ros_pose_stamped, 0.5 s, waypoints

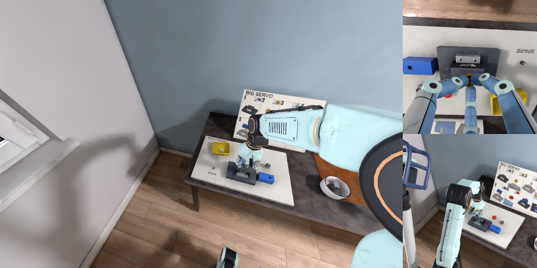R 420 210 113, 0 0 -100, 30 95 1, 8, tips 0 -11 146, 10 4 147, -11 8 147. Base. Camera 51 246 664, 60 30 -74, 45 -89 0
pose: {position: {x: 0.4200, y: 0.2103, z: 0.1131}, orientation: {x: 0.150, y: 0.989, z: 0.003, w: 0.001}}
gripper: {position: 0.0079}
thumb: {thumb_x: 0.0000, thumb_y: -0.0113, thumb_z: 0.1456}
index: {index_x: 0.0103, index_y: 0.0042, index_z: 0.1470}
middle: {middle_x: -0.0108, middle_y: 0.0081, middle_z: 0.1470}
base: {forward: 0.0000, left: 0.0000, turn_left: 0.000}

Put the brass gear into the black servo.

pose: {position: {x: 0.4202, y: 0.2101, z: 0.1011}, orientation: {x: 0.150, y: 0.989, z: 0.002, w: 0.001}}
gripper: {position: 0.0000}
thumb: {thumb_x: 0.0000, thumb_y: 0.0028, thumb_z: 0.1379}
index: {index_x: -0.0096, index_y: -0.0052, index_z: 0.1329}
middle: {middle_x: 0.0086, middle_y: -0.0052, middle_z: 0.1337}
base: {forward: 0.0000, left: -0.0002, turn_left: 0.000}
